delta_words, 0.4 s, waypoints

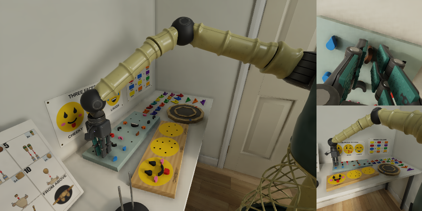R -235 456 507, 0 100 0, -92 0 39, 18. Base. Camera 510, 0 43 90, 100 0 0

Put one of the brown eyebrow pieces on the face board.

R down 9 tipaway 0 close 16 B500500500
